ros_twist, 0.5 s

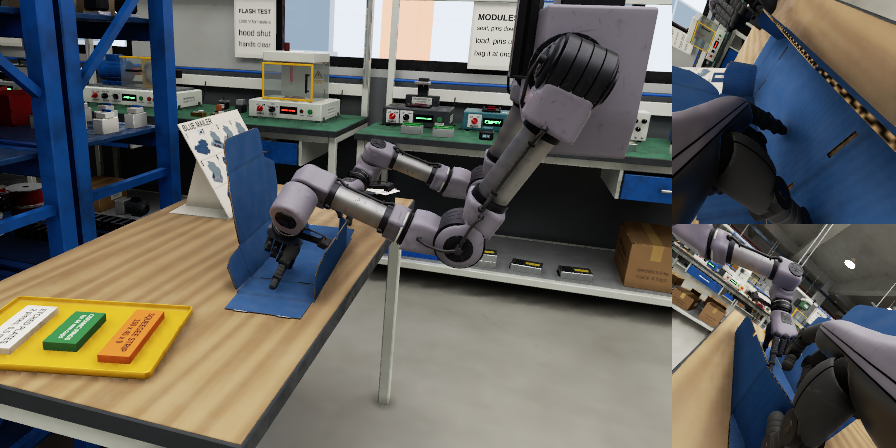R 483 -149 64, 14 56 -82, 21 79 57, 29, tips 16 16 108, 24 76 110, 5 44 75, -11 40 66, -27 38 59. L 562 105 15, 34 -1 -94, -8 100 -4, 71, tips 15 12 123, 26 -104 125, 5 -43 75, -11 -40 66, -27 -37 59. Base. Camera 215 1202 498, 19 -93 -30, -98 -21 4

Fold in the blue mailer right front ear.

right_twist: {linear: {x: 0.071, y: 0.106, z: 0.000}, angular: {x: 0.01, y: 0.00, z: 0.07}}
right_gripper: {position: 0.029}
right_thumb: {thumb_x: 0.000, thumb_y: 0.000, thumb_z: 0.000}
right_index: {index_x: 0.000, index_y: 0.000, index_z: 0.000}
right_middle: {middle_x: 0.000, middle_y: 0.000, middle_z: 0.000}
right_ring: {ring_x: 0.000, ring_y: 0.000, ring_z: 0.000}
right_little: {little_x: 0.000, little_y: 0.000, little_z: 0.000}
left_twist: {linear: {x: 0.000, y: 0.000, z: 0.000}, angular: {x: 0.00, y: 0.00, z: 0.00}}
left_gripper: {position: 0.056}
left_thumb: {thumb_x: -0.002, thumb_y: 0.001, thumb_z: 0.000}
left_index: {index_x: 0.000, index_y: 0.000, index_z: 0.000}
left_middle: {middle_x: 0.000, middle_y: 0.000, middle_z: 0.000}
left_ring: {ring_x: 0.000, ring_y: 0.000, ring_z: 0.000}
left_little: {little_x: 0.000, little_y: 0.000, little_z: 0.000}
cmd_vel: {linear: {x: 0.000, y: 0.000}, angular: {z: 0.000}}
